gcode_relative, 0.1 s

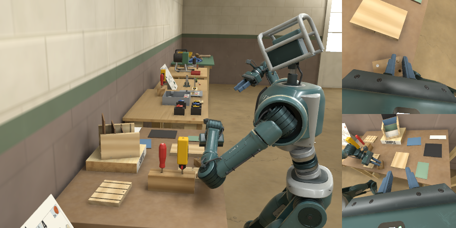R 311 -427 328, 63 52 -58, 64 -77 0, 36. L 383 -114 72, 24 -60 -77, -93 -37 0, 18. Base. Camera -5 1477 680, 34 -91 -25, -94 -35 1

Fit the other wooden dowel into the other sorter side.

T2 G91 G1 X0.0 Y-0.9 Z-5.3
